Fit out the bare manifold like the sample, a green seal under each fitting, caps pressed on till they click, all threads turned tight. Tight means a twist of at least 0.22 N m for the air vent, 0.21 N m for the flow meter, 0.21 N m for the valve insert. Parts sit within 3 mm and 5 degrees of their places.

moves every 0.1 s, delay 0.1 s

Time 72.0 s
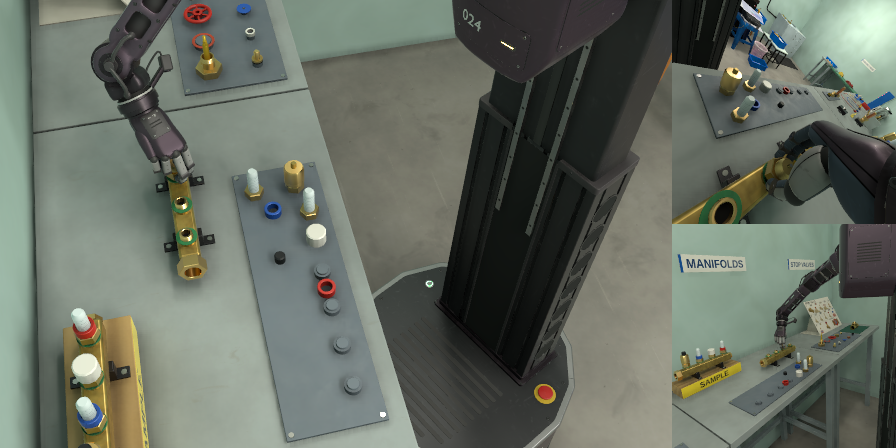C553 R436757469500600501550501413023t513521604i520556605m505557605r492534552l483533548e464667512

R501499499500559500500t500516495r500500498l500500498
R500499499500559500500r500500498l500500498
R500499498500557501500
R499498498499558501500r500500498l500501498
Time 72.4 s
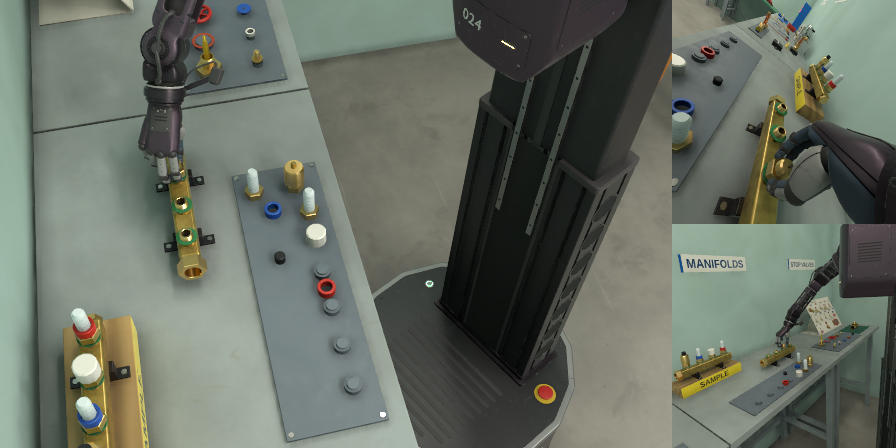C553 R436757468500600500468500405023t512521604i520556605m505557605r492534550l482533545e466660522

R499498499500558501500e498497497
R499499500501557500500
R500499500501557500500t503517496r499501499l500501499
R500499501501557500500e494513477
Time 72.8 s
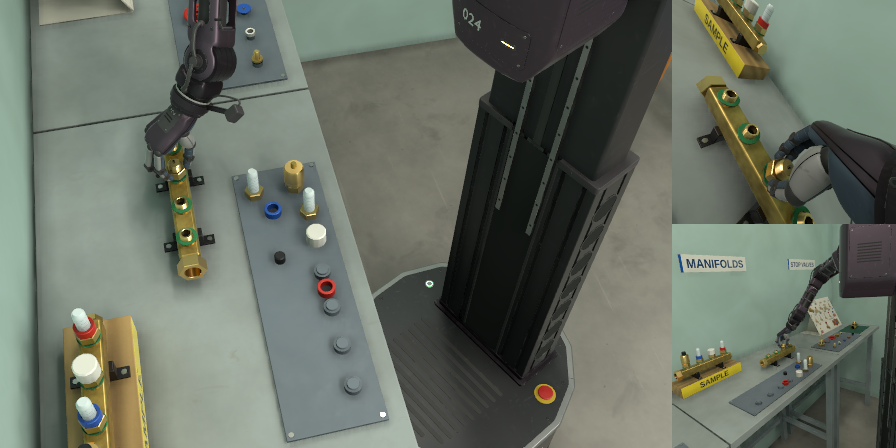C553 R435757468501600500413500451023t512521604i520556605m505557605r492534548l482534544e466661521

R500499501501558500500
R500499501501558500500e492513465
R501499501501558500500r500501499
R501499501501557500500e493506461
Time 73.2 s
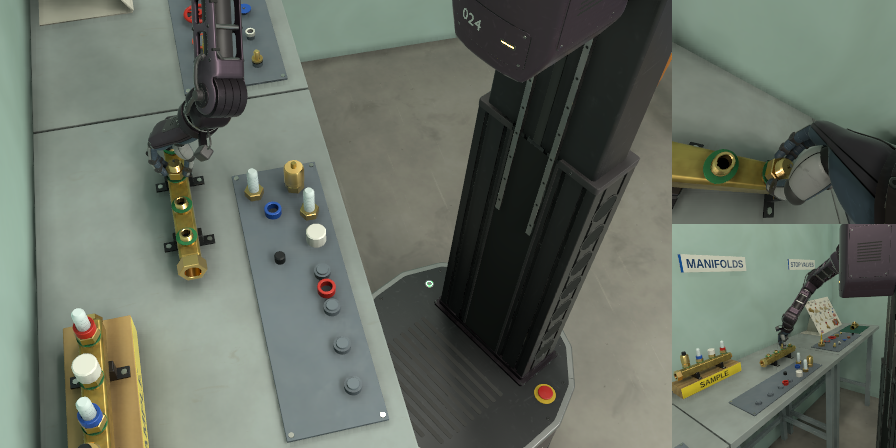C553 R435757468501600499405501532023t513521604i520556605m505557605r491535548l482535543e463666509

R502500501501557500500e492498456
R502499501501558500500e493493454
R502499501501557500500e496493458
R502499501501553500500t500517495r500501500e500498467
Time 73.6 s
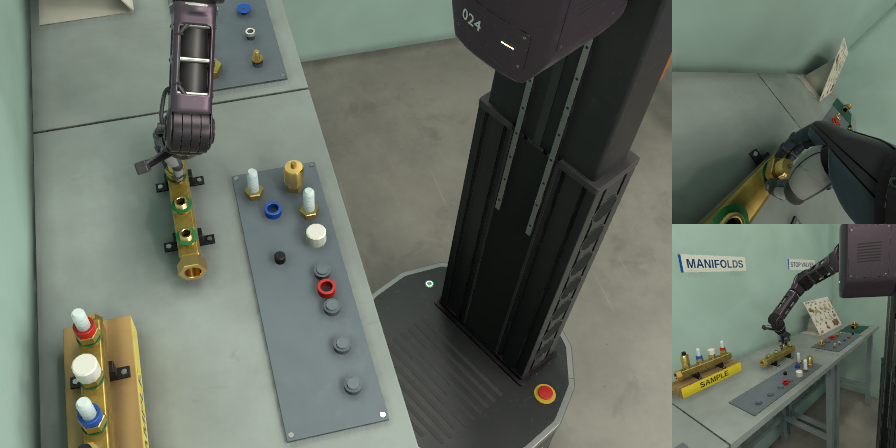C553 R435757468500600499461501592023t514521604i520556605m505557605r491535547l482535543e460666492

R502498500500534500500
R503499500500513499500
R503499500
R503499500500500500500
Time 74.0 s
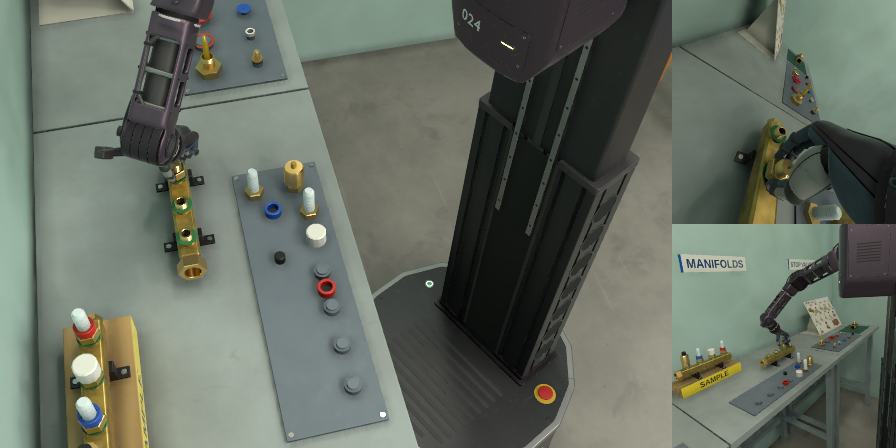C553 R435757469500600500511500599023t513521604i520556605m505557605r492536547l482535543e460667483

hold
hold
R502499500500498500500t500513496i499493498m500494498
R502499500500497500500t500504499i500498499m500498499
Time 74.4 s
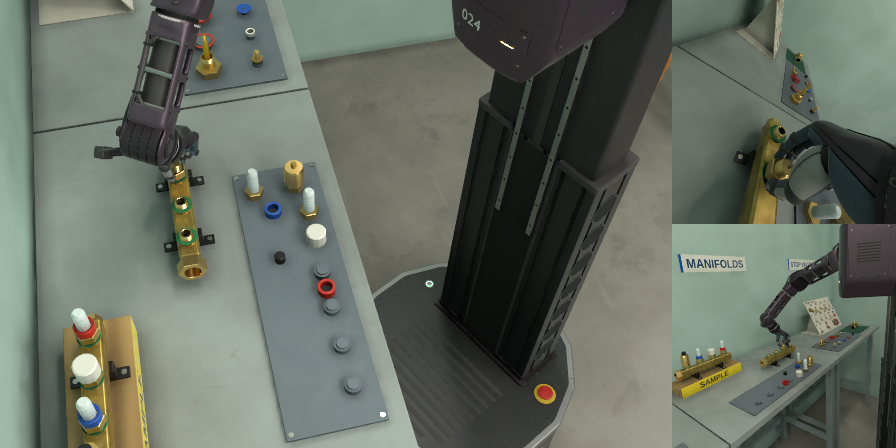C553 R435757469500600500512500599023t513521604i520556605m505557605r492536547l482535543e460667483

R503499499500495500500t500499500i500501500m500501500
R502499499500490500500t500497500i500503500m500503500
R502499500500472500500t499495500i500505500m500505500e496489504
R501499500500454500500t499494500i499507500m500507500r500498502l500500502
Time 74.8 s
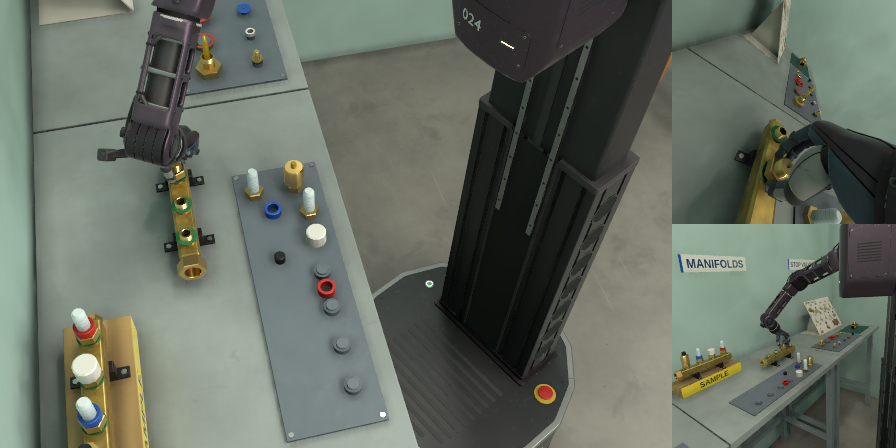C553 R435757468500600500504500600027t513519604i520558605m505559605r492536547l482535543e460666484

R502499500500444499500m500504500r500497503l500499503e497489523
R502499500500443499500t500498500i500503500r500499505l500500504e500496535
R502500500499442500500r500500504l500499503e504503545
R502500499499443500500t500501500r500500503l500500502e509507552
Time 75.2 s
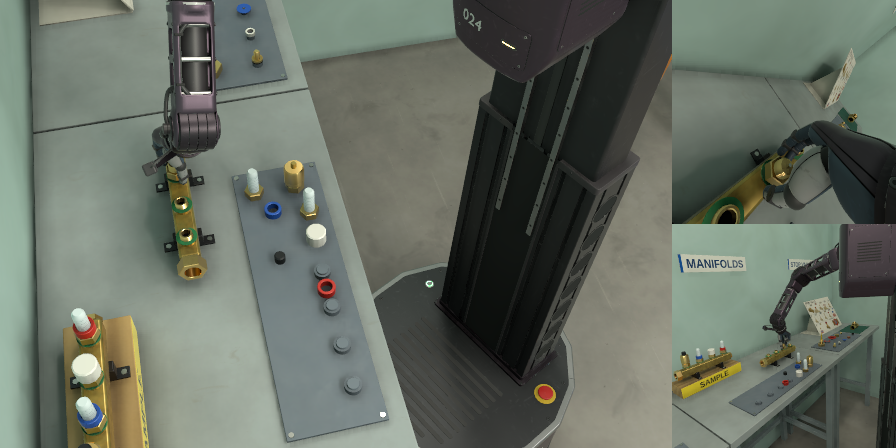C553 R435757469501600501428500569038t513514604i520565605m505564605r492534551l482534546e459662497

R501499499499443501500i500499500e512505552
R501498500499443501500r500500502l500500501e513499548
R501498500499443501500
R500499500499443501500r500500502
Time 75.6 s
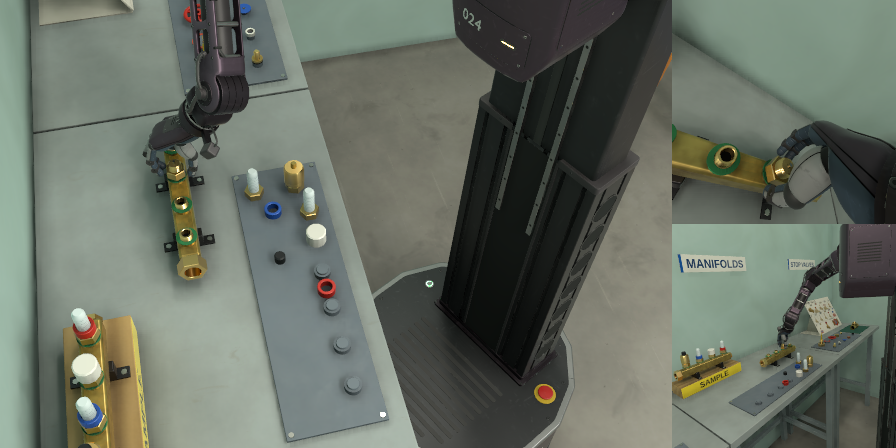C553 R436757468501600501400501493037t513514604i520564605m505564605r492534554l481534548e464662516

R500500500500442500500l501500501
R500500500500442500500
R500499500499442500500
R500499502500442500500l500499501
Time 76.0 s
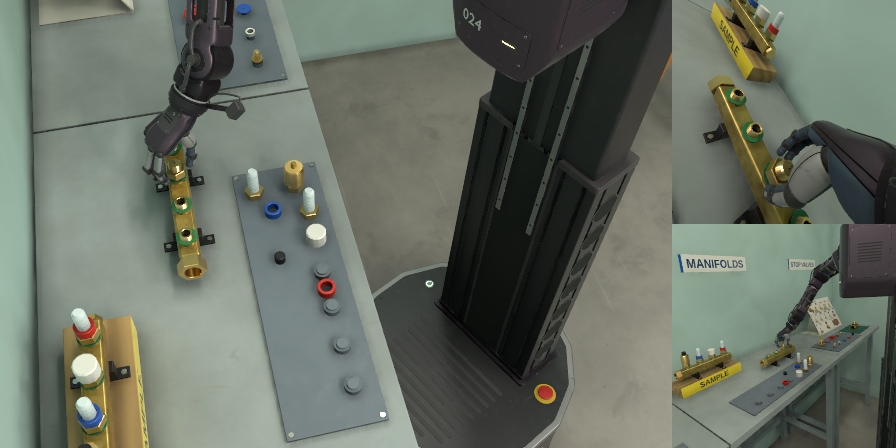C553 R436757468500600501431500428037t513514604i520564605m505564605r492534555l482534549e466660522

R500499503501443500500
R500499502500443500500
R500500500500443499500
R501500500500443499500
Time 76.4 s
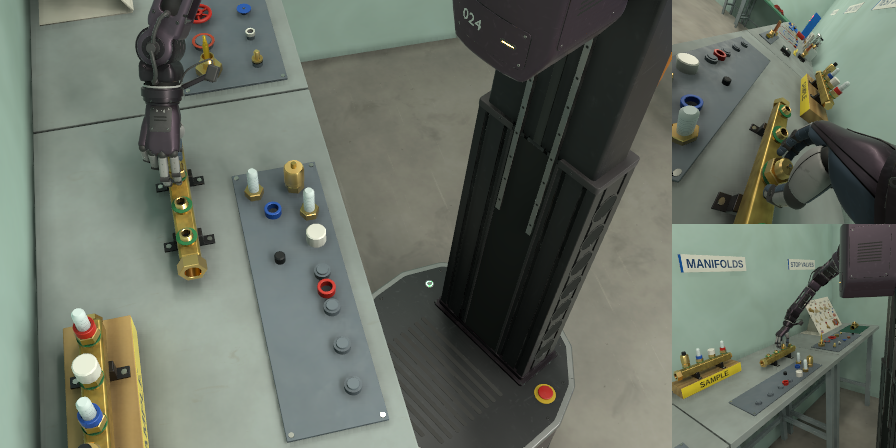C553 R435757469499600500508501400037t513514604i520564605m505564605r492534556l482533550e466664519

R501499499500443500500
R501499499500446500500
R501498499500466499500
R502498499501487499500
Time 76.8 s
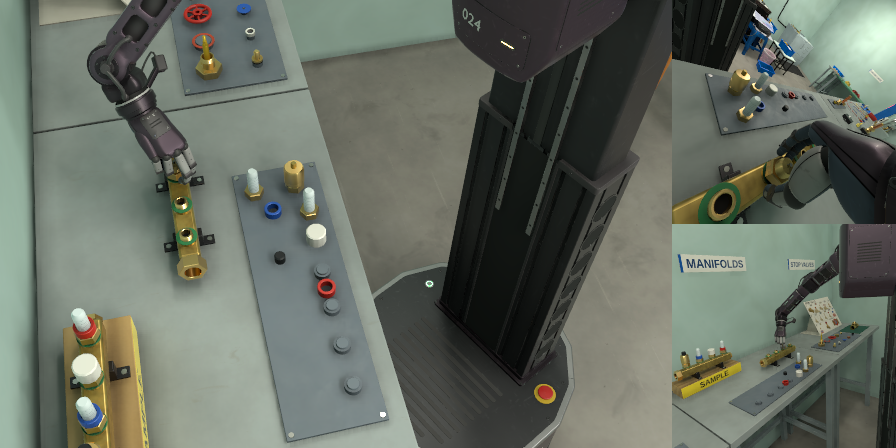C553 R435757469499600499578500437037t513514604i520564605m505564605r492534556l482533550e463672500

R502499500
hold
Rt500505500i500495500m500496500
R501500499500501501500
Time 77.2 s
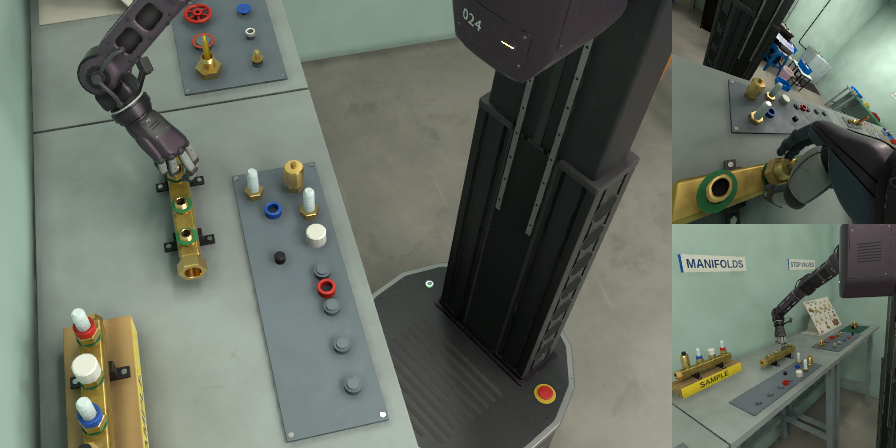C553 R435757469500600500585500447037t513514604i520564605m505564605r492534556l482533550e463673496

R501500499500502501500i500495500m500496500
R502499500500503500500t500504500i500495500m500496500
Rt500504500i500494500m500496500
R501499500500502500500t500499500i500500499m500496500
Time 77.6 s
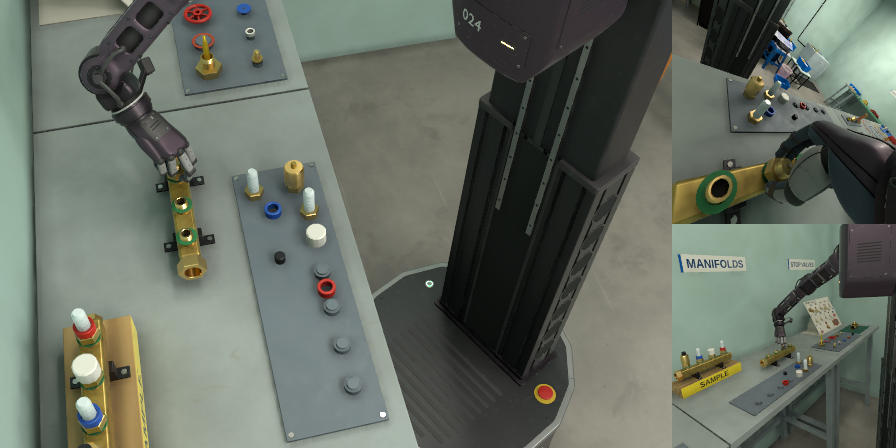C553 R435757469500600500583500444027t513519605i520558606m505559605r492534556l482533550e463673497

R501499499500503500500t500502499i500498499m501500500
R501499499500503500500t501509498i499495499m500497499r500500499l500500499
R501500500500506500500t501516496i499491498m500495498r500500497l501500498
R501500499500524500500t501516496m499493498
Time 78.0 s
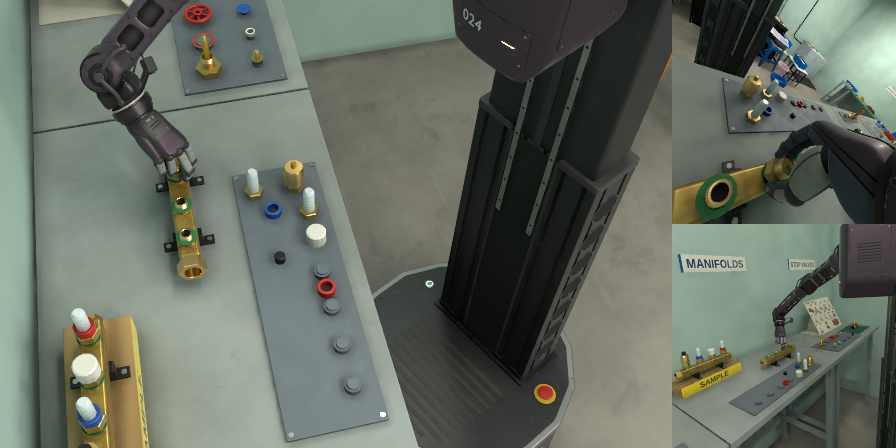C553 R435757469500600500581500442025t513520604i520557605m506558605r492534555l482533550e463673498

R501499499500545501500i498491498l501501498
R501499499500556501500t501516496i498491498m500493498r500500498l501500498
R501499499499558500500t502517495m500493497r500500498l500500498
R500499499499558500500i498490497m500492497r500500498l500500498
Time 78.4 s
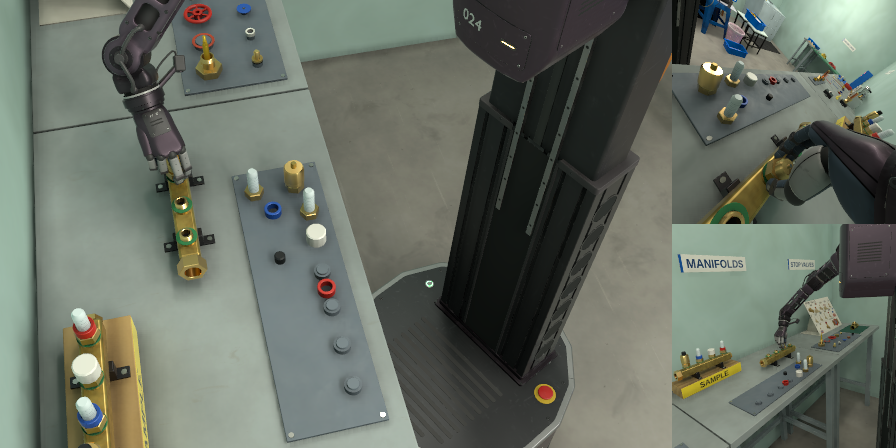C553 R436757469500600501530501405023t513521604i520556605m505557605r492534552l483533547e466666517

R500499498500558500500r500500498l500500498
R500499498500558500500
R499499498499558501500r500500498l500501498e496487498
R499499499500557501500e498499496
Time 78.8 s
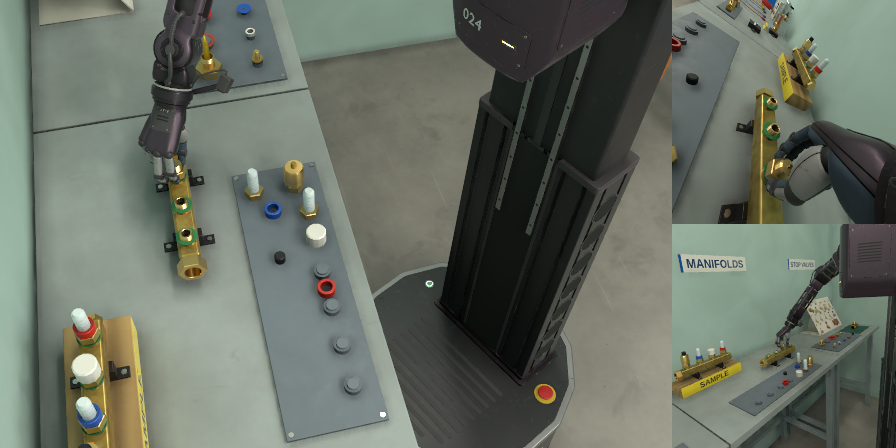C553 R436757468500600500449500414023t513521604i520556605m505557605r492533550l482533545e466659522

R500499500501558500500
R500499500501557500500t502518495i499492498r500501499l500501499
R500499500501558500500e493512476
R500499501501558500500
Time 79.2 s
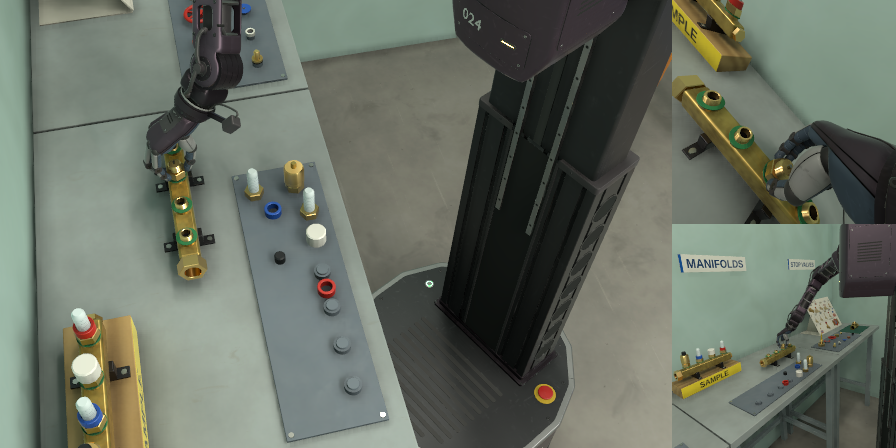C553 R435757468501600500405500470023t513521604i520556605m505557605r492534548l482534543e465662519

R500499501501558500500e492513465
R500500501501557500500t501517495i498490497r499501499
R501500501501558500500e493507460
R502500501501557500500e492498456
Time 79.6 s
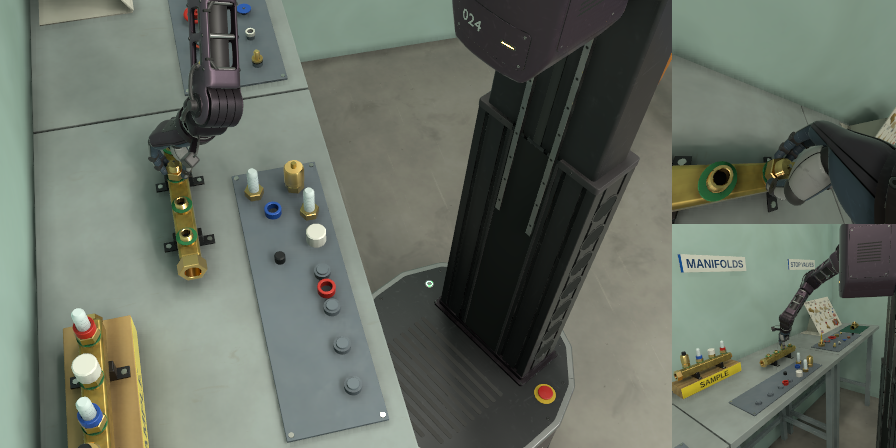C553 R435758468501600499420501560023t513521604i520556605m505557605r492535547l482535543e462668501

R502500501501557500500e493493454
R502499501501557500500e497495459
R502499501501554499500e501499467
R503499500500534499500
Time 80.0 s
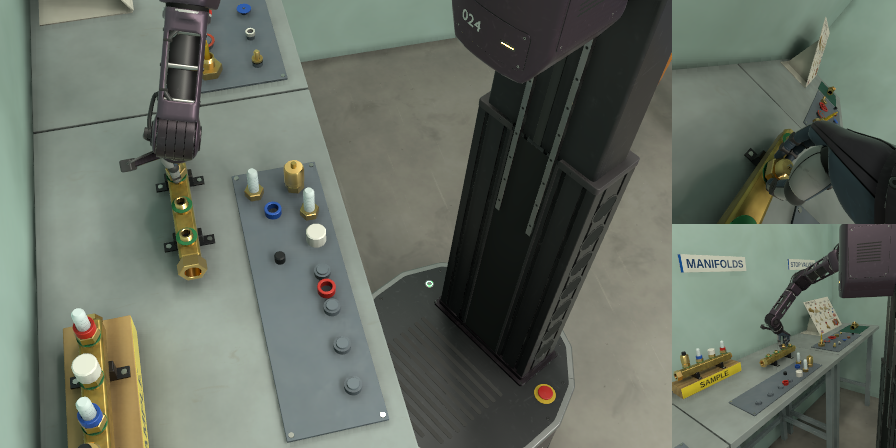C553 R435758469500600500491500600022t513521604i520556605m505557605r491535547l482535543e460666484

R503499500500513500500
hold
hold
R503499500500498500500t501513497i499493498m500494498r500501500
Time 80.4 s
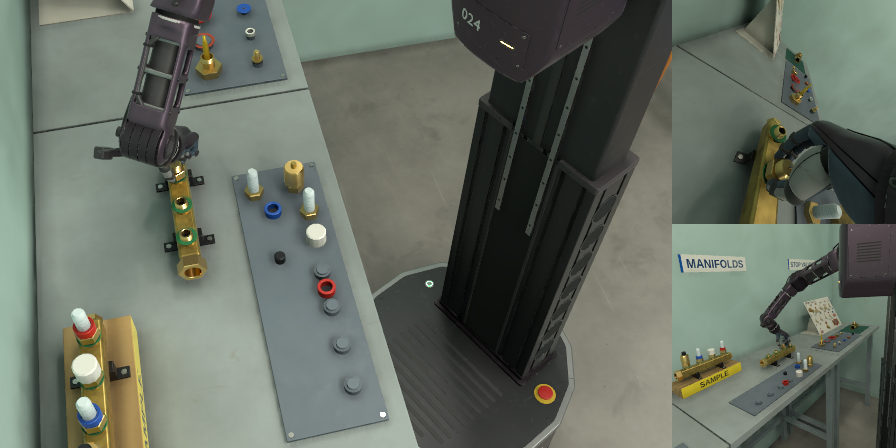C553 R435758469500600500512500599023t513521604i520556605m505557605r491535547l482535543e461667483

R503499500499496500500t500504499i500498499m500498499
R502499500499494500500t500499500i500501500m500501500r500499500
R502499499500490500500t500497500i500503500m500503500r500499500
R502499499500474500500t499496500i500505500m500505500e497490504
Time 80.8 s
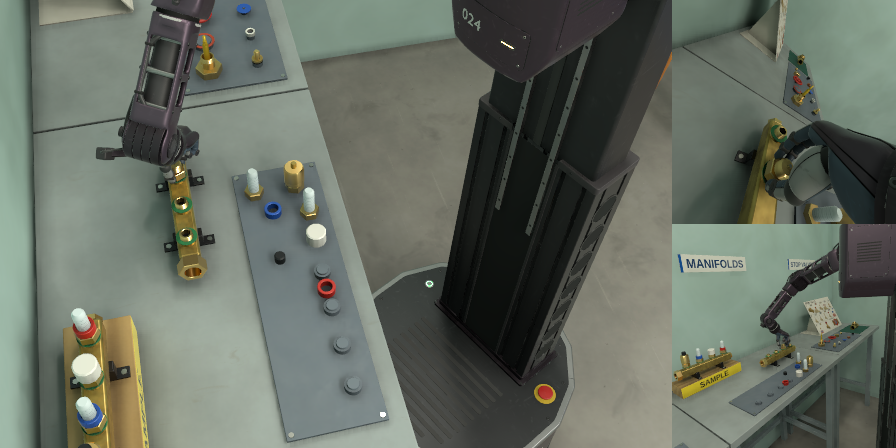C553 R435758469500600500506500600026t513519604i521557605m505558605r491535547l482535543e460666484

R501499500500457500500t499494500i499508500m500507500r500500503l500500502
R502499500500449499500i499506500m500504500r500499503l500499503
R503500500500447499500t500498500i500503500r500499506l501498505e499496530
R502500500500447500500l500499503e503504541
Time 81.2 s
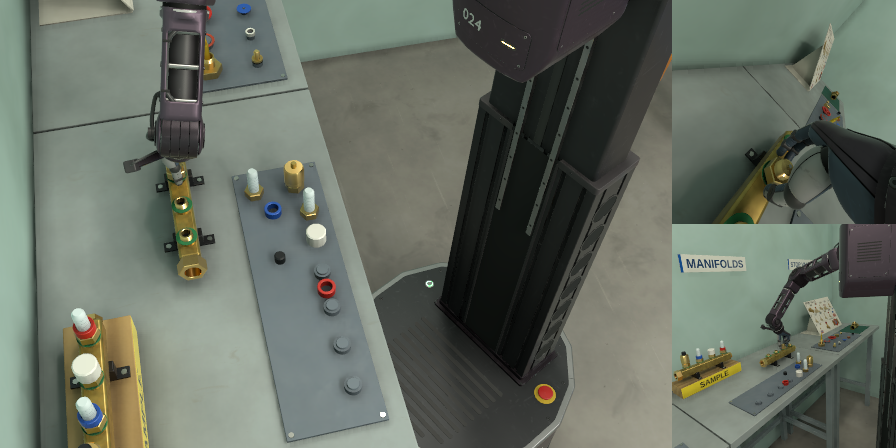C553 R435758468501600500448500585038t512514604i520565605m505564605r491534550l482534545e459662491

R501499499499446501500l500500502e507507548
R501499499499447501500r500500502l500500501e510505548
R501499500499447501500l500500501e512501547
R501499500499447500500l500500501e512497542
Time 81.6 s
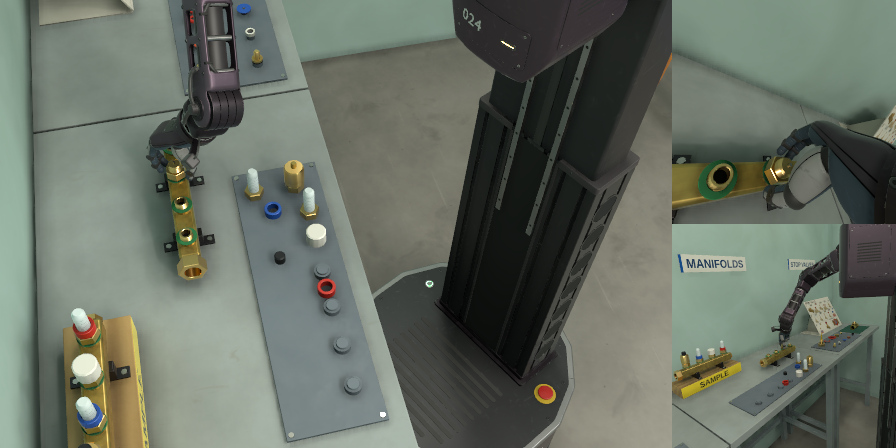C553 R435758468501600501406501534038t513514604i520565605m505564605r491534554l482533548e461663505

R501499500500447500500r500500501l500500501
R500499500500447501500
R500499500499447501500l501500501
R500499501499446500500
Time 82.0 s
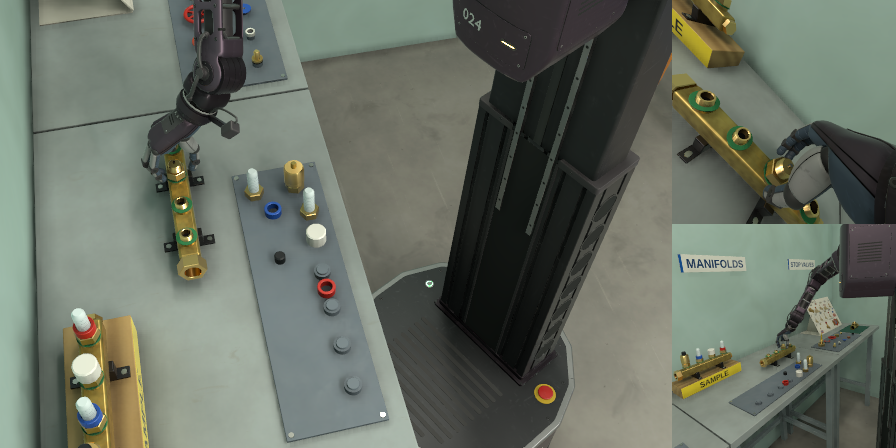C553 R436758468500600501409500459038t513514604i520565605m505564605r491534555l482533549e465661519

R500499501500447500500
R500499501500447500500
R500500501500447500500e503516497
R500500501500448500500
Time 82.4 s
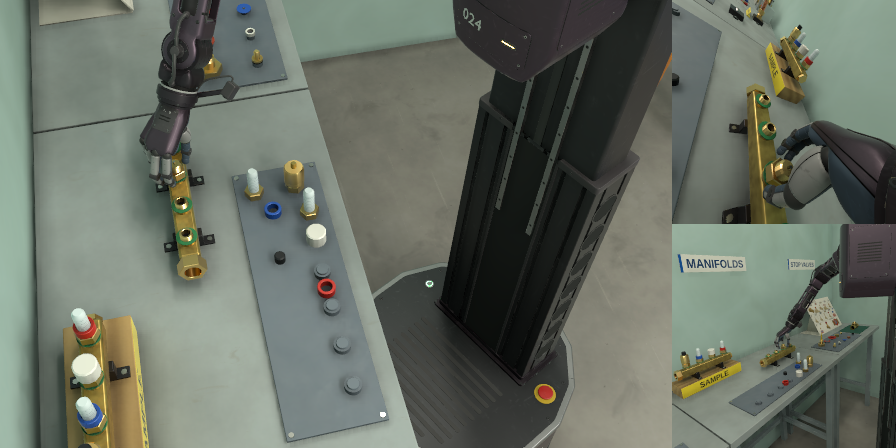C553 R436757468499600500465500406038t513514604i520565605m505564605r492534556l482533550e467661522

R501500501501448499500
R501499500500447499500
R501498499500450499500
R502498499500468500500
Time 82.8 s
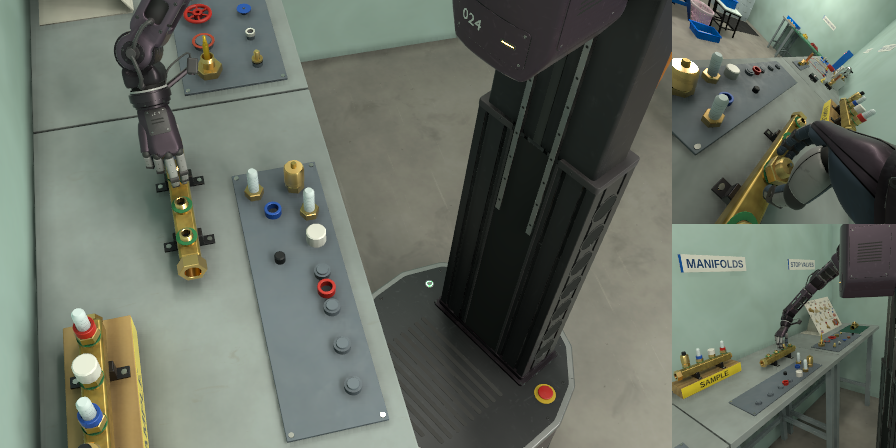C553 R435758469499600500548500412038t513514604i520565605m505564605r492534556l482533550e464670509

hold
hold
hold
hold
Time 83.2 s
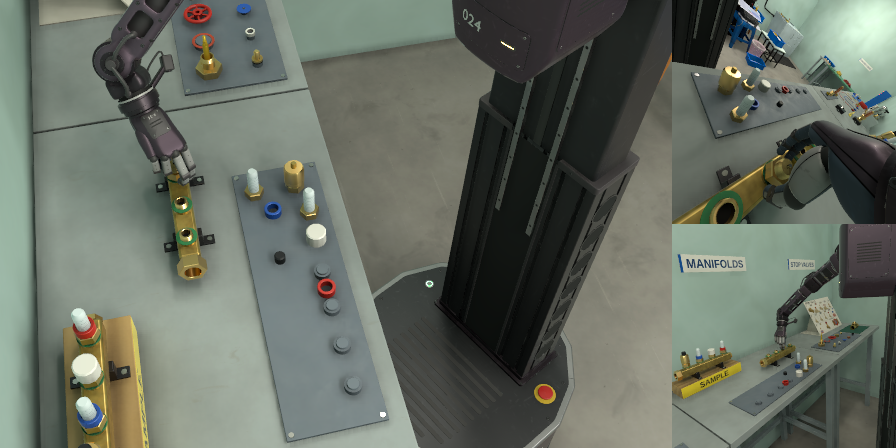C553 R436757469499600500564500423038t513514604i520565605m505564605r492534556l482533550e464671507

hold
R501500498
hold
hold
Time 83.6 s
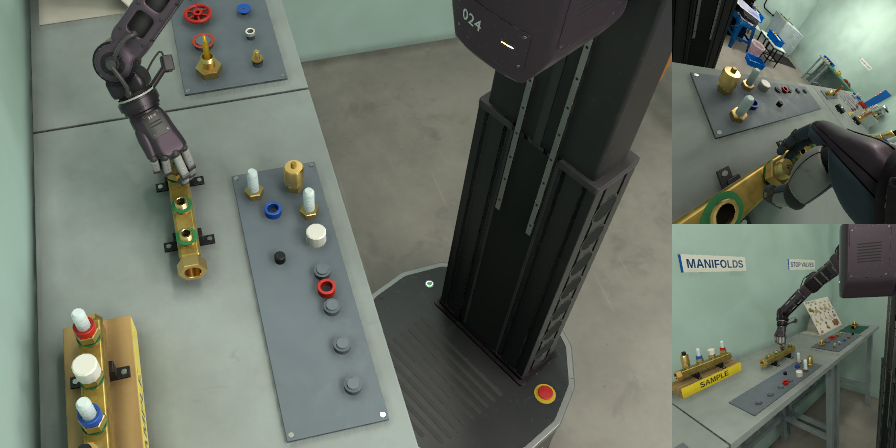C553 R435758469499600500564500423038t513514604i520565605m505564605r492534556l482533550e464671506

hold
R501499499500501500500t500505500i500495500m500496500
R501499499500502500500
R501499500500502500500t500505500i500495500m500496500
R502499500500502500500t500504500i500495500m500496500
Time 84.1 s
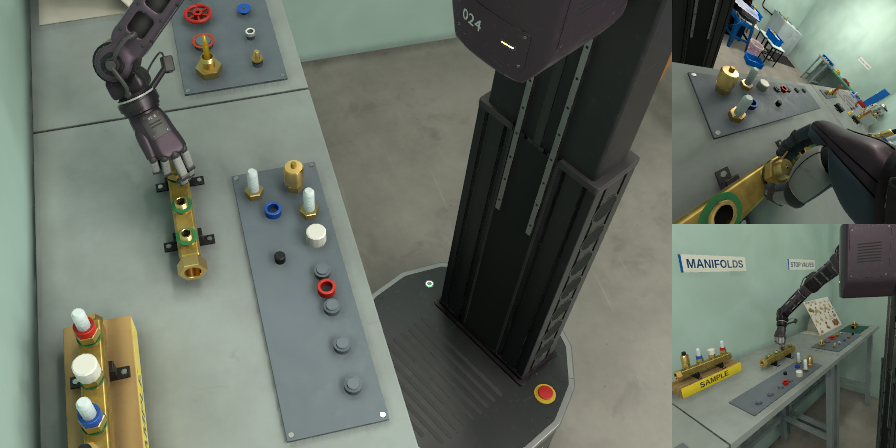C553 R435758468500600500563500422032t513517604i520561605m505562605r492534556l482533550e464671506

R502499499500502500500t500504500i500495500m500496500
R501499499500502500500t500499500i500495500m500496500
R501499500500503500500t500502500i499499500m500501500
R501500500500506500500t501512497i499495498m500496498r500500499l500500499
